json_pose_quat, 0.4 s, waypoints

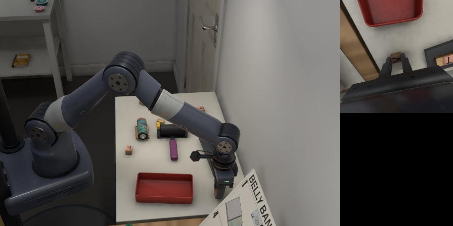R 477 -386 24, -1 1 -100, 36 93 1, 27. Base. Camera -64 -1048 1000, 37 69 -62, 88 -47 1
{"arm": {"position": [0.477, -0.386, 0.024], "rotation": [0.004, -0.184, -0.983, -0.004], "gripper": 0.027}, "base": [0.000, 0.000, 0.000]}

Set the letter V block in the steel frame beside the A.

{"arm": {"position": [0.490, -0.363, 0.070], "rotation": [0.002, -0.021, -1.000, 0.008], "gripper": 0.016}}
